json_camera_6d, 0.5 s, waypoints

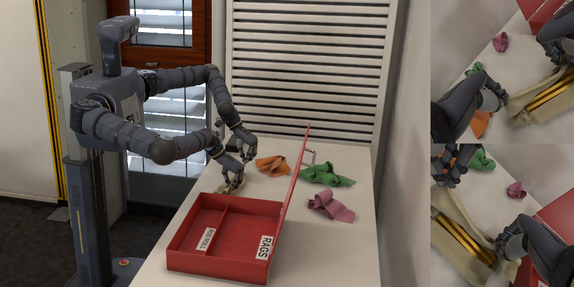R 70 159 1947, -1 92 38, 98 8 -16, 0, tips 16 32 123, 22 46 124, 4 45 125, -12 50 121, -28 49 109. L 127 66 2079, -1 92 38, -88 -19 43, 0, tips 14 -38 125, 21 -50 125, 4 -51 125, -13 -47 122, -27 -48 109. Base. Camera 1747, 0 -93 -38
{"right": {"position": [0.070, 0.159, 1.947], "rotation": [0.174, -0.373, 0.911, 0.985, 0.078, -0.156], "gripper": 0.000, "thumb": [0.016, 0.032, 0.123], "index": [0.022, 0.046, 0.124], "middle": [0.004, 0.045, 0.125], "ring": [-0.012, 0.050, 0.121], "little": [-0.028, 0.049, 0.109]}, "left": {"position": [0.127, 0.066, 2.079], "rotation": [-0.469, 0.331, -0.819, -0.883, -0.191, 0.429], "gripper": 0.000, "thumb": [0.014, -0.038, 0.125], "index": [0.021, -0.050, 0.125], "middle": [0.004, -0.051, 0.125], "ring": [-0.013, -0.047, 0.122], "little": [-0.027, -0.048, 0.109]}, "base": [0.000, 0.000, 0.000]}

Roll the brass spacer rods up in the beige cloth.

{"right": {"position": [0.090, 0.168, 1.947], "rotation": [0.134, -0.376, 0.917, 0.990, 0.091, -0.107], "gripper": 0.000, "thumb": [0.016, 0.041, 0.121], "index": [0.020, 0.037, 0.120], "middle": [0.004, 0.042, 0.123], "ring": [-0.012, 0.050, 0.120], "little": [-0.028, 0.049, 0.109]}, "left": {"position": [0.177, 0.079, 2.074], "rotation": [-0.468, 0.331, -0.819, -0.883, -0.189, 0.429], "gripper": 0.000, "thumb": [0.017, -0.055, 0.119], "index": [0.020, -0.040, 0.121], "middle": [0.004, -0.046, 0.123], "ring": [-0.013, -0.047, 0.122], "little": [-0.027, -0.049, 0.109]}, "base": [0.000, 0.000, -0.001]}
